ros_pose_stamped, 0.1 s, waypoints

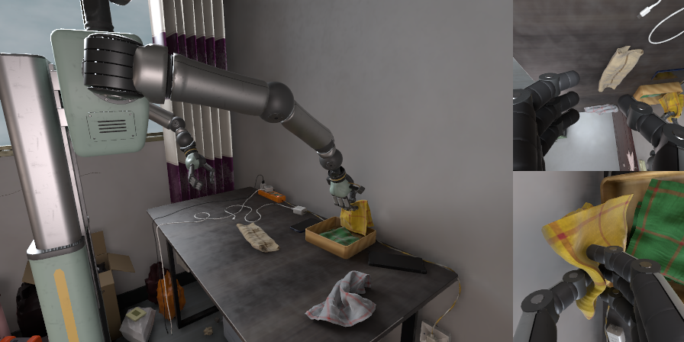R 811 -127 865, 52 10 -85, -83 -16 -53, 0, tips 0 -12 146, 23 -2 145, 0 6 149, -23 -1 145. L 379 305 922, 17 -60 -78, 98 10 14, 40, tips 0 30 145, 23 -28 146, 0 -28 146, -23 -27 147. Base. Camera 53 -872 1255, 43 87 -23, 89 -45 -4
right_pose: {position: {x: 0.8108, y: -0.1265, z: 0.8646}, orientation: {x: -0.740, y: 0.614, z: -0.173, w: 0.213}}
right_gripper: {position: 0.0004}
right_thumb: {thumb_x: 0.0000, thumb_y: -0.0117, thumb_z: 0.1457}
right_index: {index_x: 0.0230, index_y: -0.0023, index_z: 0.1455}
right_middle: {middle_x: 0.0000, middle_y: 0.0063, middle_z: 0.1489}
right_ring: {ring_x: -0.0230, ring_y: -0.0014, ring_z: 0.1450}
left_pose: {position: {x: 0.3787, y: 0.3049, z: 0.9224}, orientation: {x: 0.648, y: 0.684, z: -0.169, w: 0.288}}
left_gripper: {position: 0.0397}
left_thumb: {thumb_x: 0.0000, thumb_y: 0.0295, thumb_z: 0.1448}
left_index: {index_x: 0.0230, index_y: -0.0276, index_z: 0.1465}
left_middle: {middle_x: 0.0000, middle_y: -0.0279, middle_z: 0.1465}
left_ring: {ring_x: -0.0230, ring_y: -0.0273, ring_z: 0.1467}
base: {forward: 0.0000, left: 0.0000, turn_left: 0.000}

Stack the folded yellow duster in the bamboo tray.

right_pose: {position: {x: 0.8041, y: -0.1287, z: 0.8496}, orientation: {x: -0.745, y: 0.612, z: -0.169, w: 0.206}}
right_gripper: {position: 0.0000}
right_thumb: {thumb_x: 0.0000, thumb_y: -0.0020, thumb_z: 0.1416}
right_index: {index_x: 0.0230, index_y: -0.0038, index_z: 0.1449}
right_middle: {middle_x: 0.0000, middle_y: -0.0043, middle_z: 0.1448}
right_ring: {ring_x: -0.0230, ring_y: -0.0022, ring_z: 0.1446}
left_pose: {position: {x: 0.3785, y: 0.3050, z: 0.9225}, orientation: {x: 0.648, y: 0.684, z: -0.169, w: 0.288}}
left_gripper: {position: 0.0399}
left_thumb: {thumb_x: 0.0000, thumb_y: 0.0293, thumb_z: 0.1449}
left_index: {index_x: 0.0230, index_y: -0.0275, index_z: 0.1464}
left_middle: {middle_x: 0.0000, middle_y: -0.0278, middle_z: 0.1464}
left_ring: {ring_x: -0.0230, ring_y: -0.0276, ring_z: 0.1468}
base: {forward: 0.0001, left: 0.0000, turn_left: 0.000}
